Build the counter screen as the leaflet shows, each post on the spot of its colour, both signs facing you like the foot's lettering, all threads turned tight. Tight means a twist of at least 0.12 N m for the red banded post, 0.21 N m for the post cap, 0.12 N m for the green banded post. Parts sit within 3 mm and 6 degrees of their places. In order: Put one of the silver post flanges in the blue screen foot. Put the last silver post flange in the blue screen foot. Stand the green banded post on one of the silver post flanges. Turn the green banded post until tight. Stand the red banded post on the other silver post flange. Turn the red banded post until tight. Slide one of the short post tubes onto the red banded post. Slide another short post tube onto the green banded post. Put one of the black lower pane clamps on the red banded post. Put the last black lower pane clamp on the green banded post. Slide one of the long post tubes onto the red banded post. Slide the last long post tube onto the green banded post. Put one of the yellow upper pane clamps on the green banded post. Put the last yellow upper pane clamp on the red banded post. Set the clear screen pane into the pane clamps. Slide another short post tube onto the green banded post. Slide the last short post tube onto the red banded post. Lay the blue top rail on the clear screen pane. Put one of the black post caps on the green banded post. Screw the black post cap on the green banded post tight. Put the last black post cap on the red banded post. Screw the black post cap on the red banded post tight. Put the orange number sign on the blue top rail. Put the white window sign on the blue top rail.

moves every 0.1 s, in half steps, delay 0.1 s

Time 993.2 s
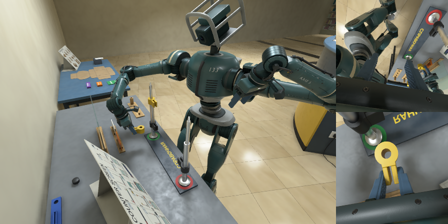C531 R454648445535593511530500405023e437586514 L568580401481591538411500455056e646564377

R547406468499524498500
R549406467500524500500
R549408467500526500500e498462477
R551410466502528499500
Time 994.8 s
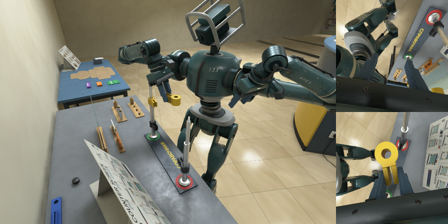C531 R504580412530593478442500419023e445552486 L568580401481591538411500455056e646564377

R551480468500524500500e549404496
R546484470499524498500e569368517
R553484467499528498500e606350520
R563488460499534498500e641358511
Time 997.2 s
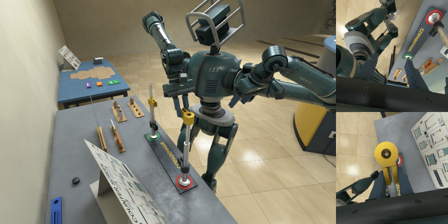C531 R516588391517593466411500455023e482513477 L568580401481591538411500455056e646564377

hold
hold
R500534500
R500570500e507512477
R500586500
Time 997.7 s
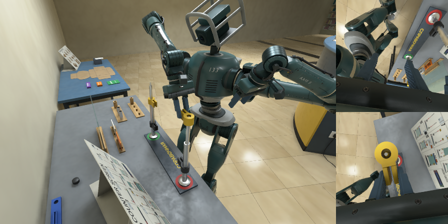C531 R516590391517593466411500455023e482514476 L568580401481591538411500455056e646564377

R500582500
R500574500
R500562500e514514472
R500542500e515508480
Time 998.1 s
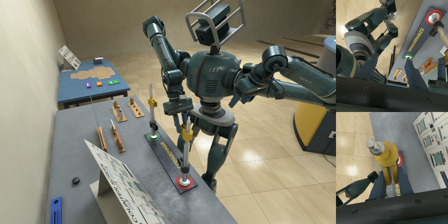C531 R516608391517593466411500455023e483518470 L568580401481591538411500455056e646564377

R500524500e509506487
R500512500501500502500e502504495
hold
hold
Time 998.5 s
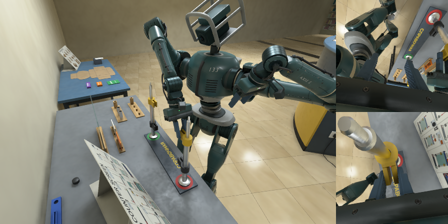C531 R515613391517592465411499455023e485519467 L568580402481591538411500455056e646564377

R501510502504500500533
hold
hold
hold
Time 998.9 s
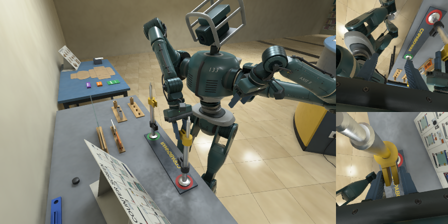C531 R515615391517593466411500455036e485519467 L568580401481591538411500455056e646564377

hold
hold
R498496501
R495476509
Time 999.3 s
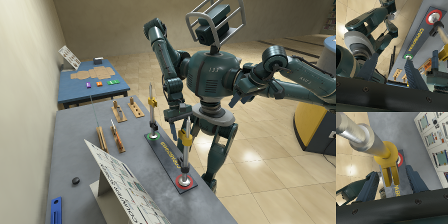C531 R516615391517593467411500455056e485520467 L568580401481591538411500455056e646564377

R492452517
R490440522
R481442522
R449456514497500499500
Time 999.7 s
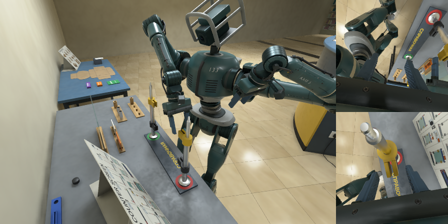C531 R514606394517593466411500455056e483516473 L568580401481591538411500455056e646564377

R414472508
R395482506497500497500
R394484509497500497478e425532543
R394484513e423542548
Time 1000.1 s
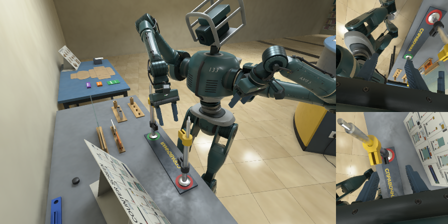C531 R499599396518592464411500455056e472517482 L568580401481591538411500455056e646564377

R394486517497500499500e427544548
R395486519495500498500e439542550
R396488523e444546550
R398492527497502499500
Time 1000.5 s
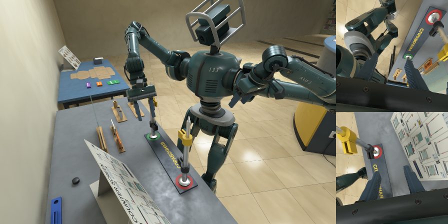C531 R476595399519590462411500455044e457525493 L568580401481591538411500455056e646564377

R397492529497502497500e455546547
R399494535495500498500e459550549
R400498541495500498500e467544548
R404500546497500497500e472544546
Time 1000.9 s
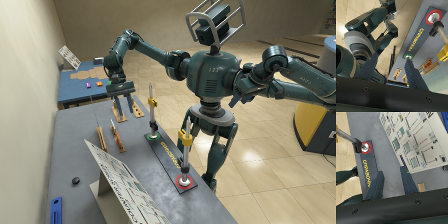C531 R454593405521589459411500455034e447536503 L568580401481591538411500455056e646564377

R408502548497500497500e474546545
R409506552495500498500e480540544
R410508558
R417510564495500498500
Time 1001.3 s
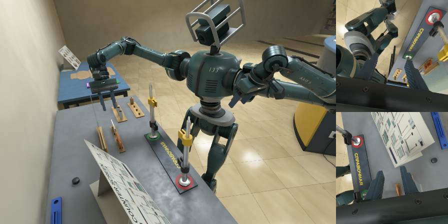C531 R434593416522587456411500455034e441545513 L568580401481591538411500455056e646564377

R421514567495500498500
R425518571495502498500
R428518574497502497500e499520542
R433520579497500497500
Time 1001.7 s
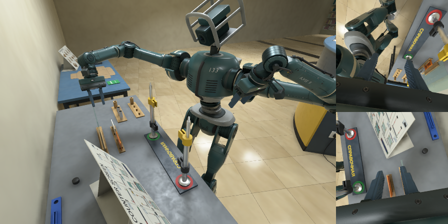C531 R417596430523585453411500455034e439552523 L568580401481591538411500455056e646564377

R438522581495500498500
R444528585
R447530588497500499500
R452530588495500498500
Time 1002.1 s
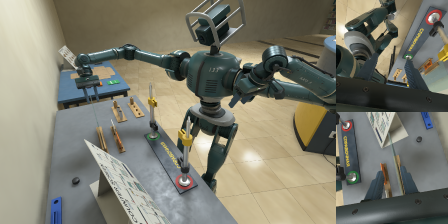C531 R403601447525583450410500455034e440557531 L568580401481591538411500455056e646564377

R459530584e506516532
R476518553497500499500
R491506519
R500500500
